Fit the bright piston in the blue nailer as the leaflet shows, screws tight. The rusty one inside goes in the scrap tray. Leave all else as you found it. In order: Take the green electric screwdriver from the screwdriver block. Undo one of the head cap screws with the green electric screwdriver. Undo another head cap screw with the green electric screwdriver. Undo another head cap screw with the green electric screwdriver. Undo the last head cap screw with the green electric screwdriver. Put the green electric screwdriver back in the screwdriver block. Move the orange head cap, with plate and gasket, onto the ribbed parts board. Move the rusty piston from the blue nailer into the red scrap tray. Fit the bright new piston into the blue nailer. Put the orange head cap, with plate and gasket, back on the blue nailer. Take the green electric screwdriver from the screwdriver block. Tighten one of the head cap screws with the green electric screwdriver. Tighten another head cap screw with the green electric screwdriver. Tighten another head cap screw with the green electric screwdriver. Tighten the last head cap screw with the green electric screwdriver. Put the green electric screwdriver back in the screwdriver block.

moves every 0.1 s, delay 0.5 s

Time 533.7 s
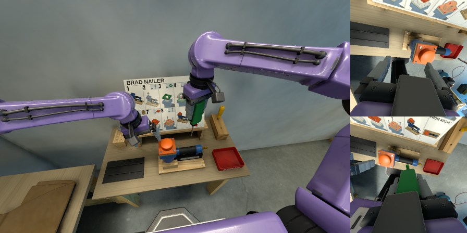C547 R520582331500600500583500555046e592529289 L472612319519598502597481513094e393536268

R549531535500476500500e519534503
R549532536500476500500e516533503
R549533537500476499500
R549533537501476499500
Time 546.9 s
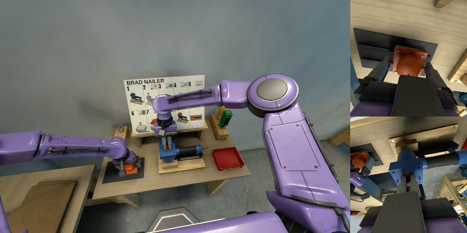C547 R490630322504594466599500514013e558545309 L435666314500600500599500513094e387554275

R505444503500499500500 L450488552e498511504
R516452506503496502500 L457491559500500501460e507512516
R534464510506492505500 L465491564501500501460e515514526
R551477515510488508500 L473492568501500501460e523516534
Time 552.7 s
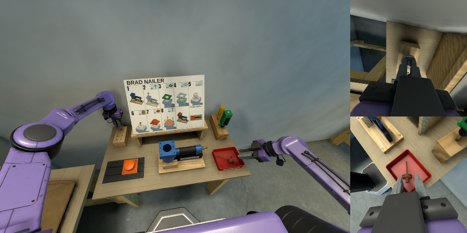C547 R587647326447582521535498594032e628594231 L407646373498600501599502513013e405568292

R488456550497488482529 L531454454499500499500
R488463555497488481500 L538458455e487464470
R488471560497487481500 L544462458e493469475
R489483562497488481500 L549467461
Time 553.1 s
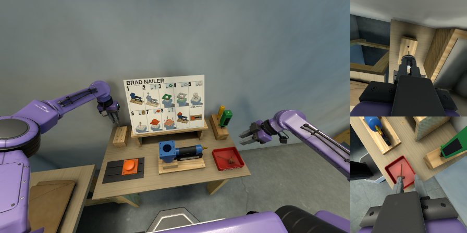C547 R585630338462592512523496597046e631582251 L409630367498600501599502513013e399556285

R490493561498488482500 L553470463
R493502552498491485500 L557473465
R496505540499493489500 L561476466e516476493
R499505524 L563479468e519478497
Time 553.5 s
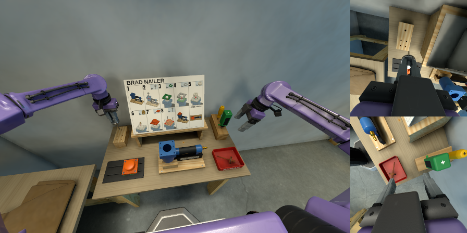C547 R582618352477597505510497599075e627570269 L418618355498600501599501513013e394546277

R501503511501498497500 L565481470e523480500
R501502503 L565484471e527480502
R501501500 L567487473e531482504
L567490474
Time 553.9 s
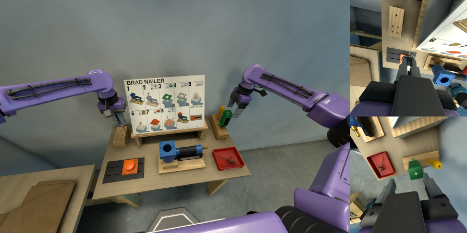C547 R579615371496600500498500600075e612558290 L435608343499600501599501513013e395537271

L567493476
L567498476500500499500
L565502477e539492509
L554512480
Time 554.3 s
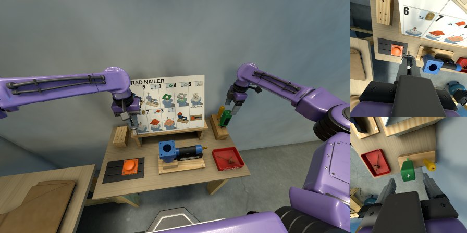C547 R579616375500600500495500600075e606557296 L455602334499600501599501513013e402530271

L540522485
L523534491499500498500
L510543496
L503546498e505515516
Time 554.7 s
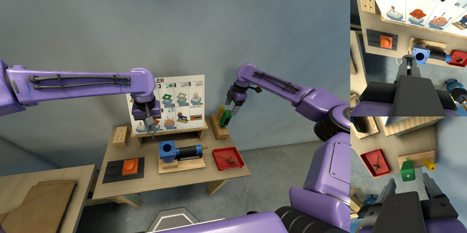C547 R579616375500600500495500600075e606557295 L479600325499600500599501513013e417523273

L500544500e505515515
L500538500e505514514
L500532500e505511511
L500520499e503507507
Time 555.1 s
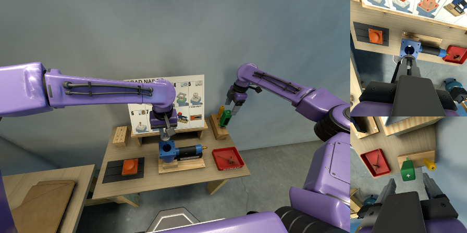C547 R579616375499600500495500600075e606557296 L489607322499600500599501513013e423524276

L499511499e502504504
Le500501501
hold
hold
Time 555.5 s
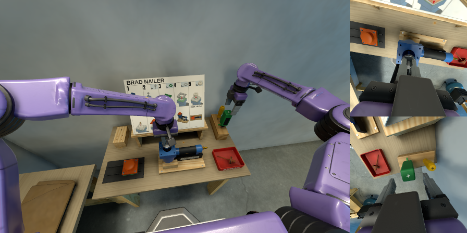C547 R579616375499600500495500600075e606557295 L489622321500600499599500513013e426529282

hold
hold
hold
hold
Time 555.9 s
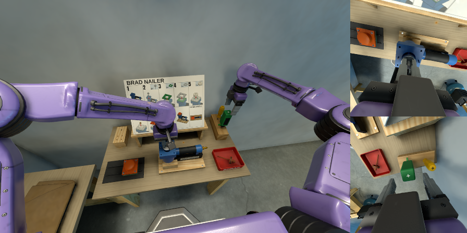C547 R579616375499600500495500600075e606557295 L489625321500600500599500513013e426530282

L500500501499500500500
L501500501498500500500
hold
L500501501
L500505500
L499509500
L500512500
L500514500
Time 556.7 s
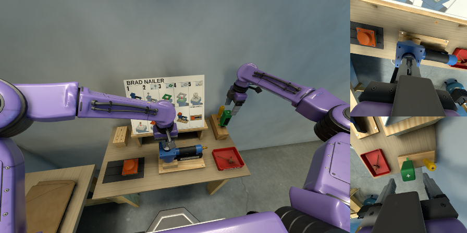C547 R579616375499600500495500600075e606557295 L489625322500600498599500513013e426531283

L500514500
L500514499
L500512499
hold
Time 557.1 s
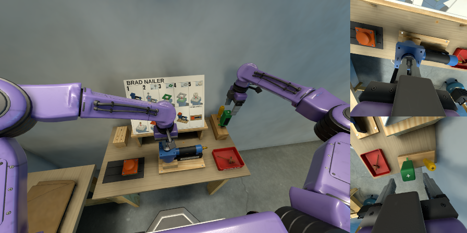C547 R579616375499600500495500600075e606557296 L489628322500600498599500513013e427532284

hold
hold
hold
L500502500e498503502
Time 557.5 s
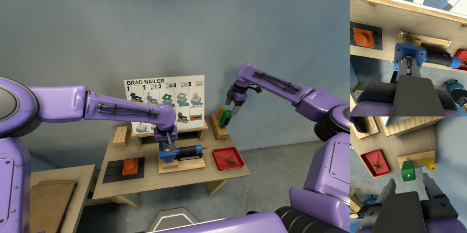C547 R579616375500600500495500600075e606557296 L489631322500600498599500513013e428533285

L500499500500500500517e498502501
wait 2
L500498499
L500497499
L500489499
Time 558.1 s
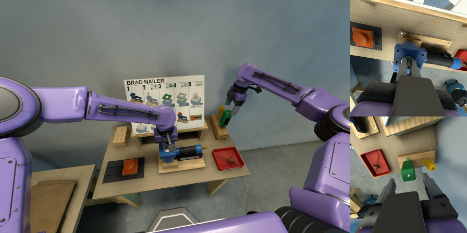C547 R579616375500600500495500600075e606557296 L489631322500600498599500513013e428533285

L499479500
L492469499
L483464497e480486483
L466470494e467487479
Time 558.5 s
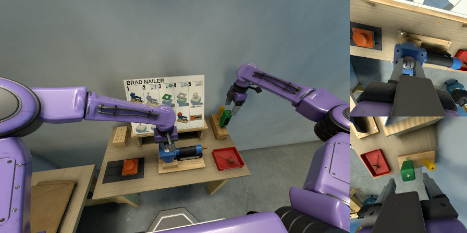C547 R579616375499600500495500600075e606557295 L489631322500600498599500513030e427533285

L450480492e456491477
L438497491500500501500e451497477
L435511491e451504479
L438526492e455511483
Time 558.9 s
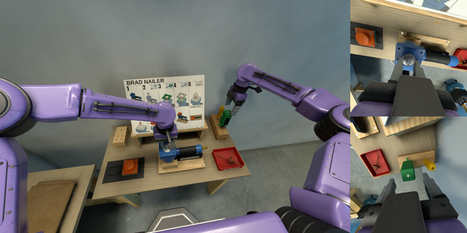C547 R579617375499600500495500600075e606557295 L488624322500600498599500513030e424530281

L442536492501500501540e460515487
L447545493501500501540e466519492
L451550492501500500540e470521495
L455554493500500500529e475524499
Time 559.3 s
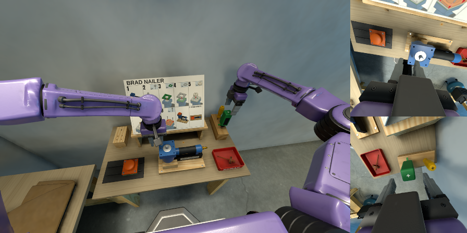C547 R579616375499600500495500600075e606557296 L473619319500600499599500513030e410528274

L459555493e478525502
L463556493e483526505
L467554493501500501500e486525506
L474546494e490522506
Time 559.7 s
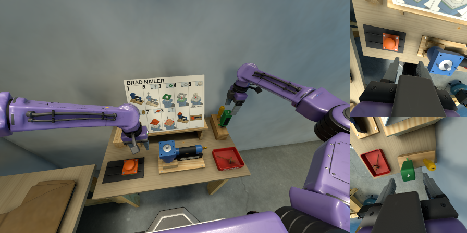C547 R579616375499600500495500600075e606557295 L455630317500600500599500513074e398533271

L481534496
L489520497
hold
hold
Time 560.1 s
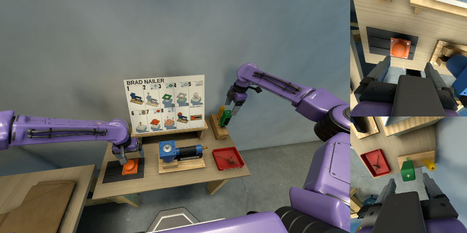C547 R579616375499600500495500600075e606557295 L443645315500600499599500513094e393540271

hold
hold
hold
hold
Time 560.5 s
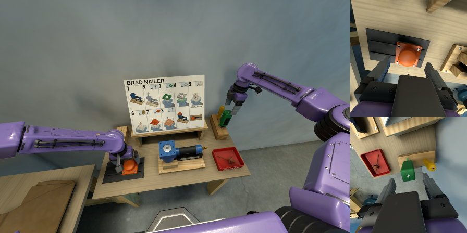C547 R579616375499600500495500600075e606557295 L436658314500600500599500513094e390546273

hold
L500500500
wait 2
L500509500
L500519500499500499500
L499531500
L499537500e505522516
L499535499e505521515
L500529499e504519512
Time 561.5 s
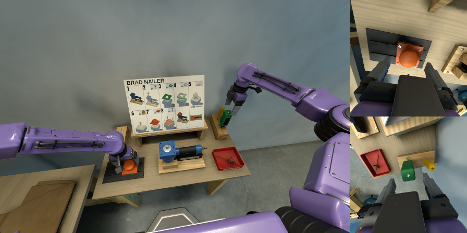C547 R579616375499600500495500600075e606557295 L435658314499600500599500513094e390546273

L501518499
L501510499
hold
hold
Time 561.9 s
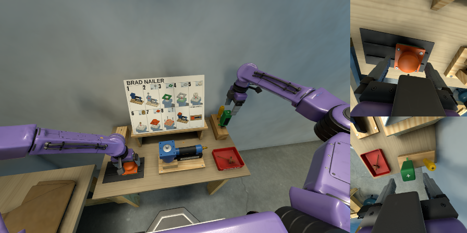C547 R579616375499600500495500600075e606557295 L435666314500600499599500513094e391550277

hold
L499500500500500500460
L500500500500500500460
L500500500500500500460
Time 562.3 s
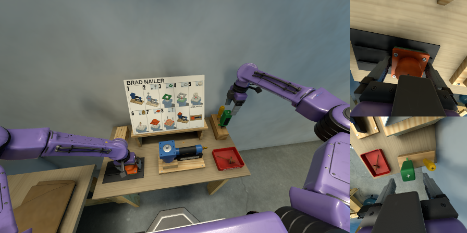C547 R579616375500600500495500600075e606557295 L435674313500600499599500513094e392555280

L500500500500500500490
L500500500500500500490
L500500500500500500490
L500499500
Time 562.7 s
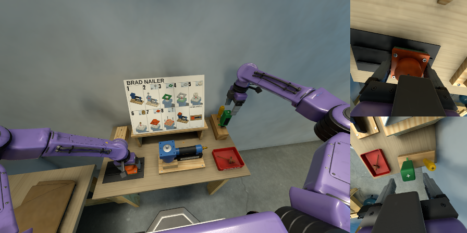C547 R579616375499600500495500600075e606557295 L435674313500600500599500513079e392555280

L500496500
L500492500
L500492500
hold
hold
L500497500
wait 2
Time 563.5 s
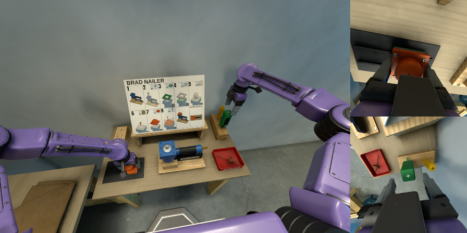C547 R579616375500600500495500600075e606557295 L435673313500600499599500513080e392554279

hold
hold
L501489500
L503476500
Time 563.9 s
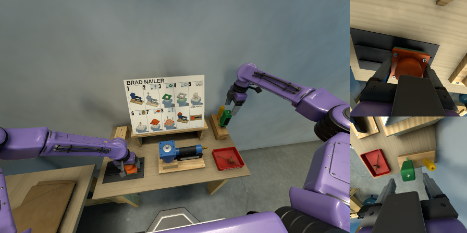C547 R579616375500600500495500600075e606557295 L435672313500600499599500513080e392554279

L508460501e496478486
L515448501e499473484
L523439502e503469484
L529434504e508467485
L534433504500500500500e513468488
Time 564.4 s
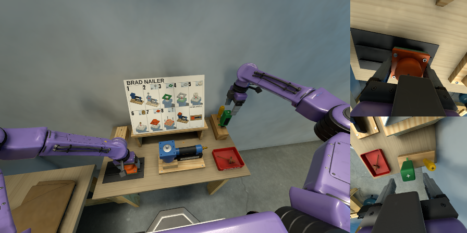C547 R579616375500600500495500600075e606557295 L435672313500600499599500513080e392553279

L538435505e517469491
L542438506e522471495
L546441507e527474500
L552446509e533477505
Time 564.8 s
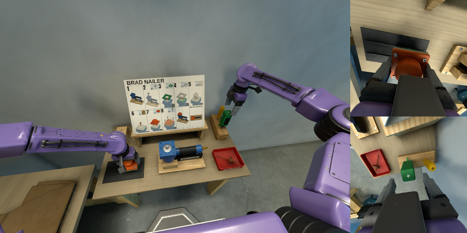C547 R579617375500600500495500600075e606557295 L440655314500600500599500513080e392543273

L558452510e539480509
L563462511e545485515
L567473511e550491518
L565489510e551498522
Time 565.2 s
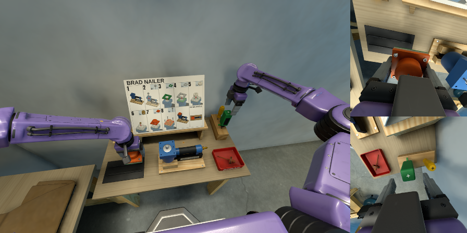C547 R579617375500600500495500600075e606557295 L450637316500600500599500513080e396535271

L559503508e547505522
L541515506
L524521503
L509517502
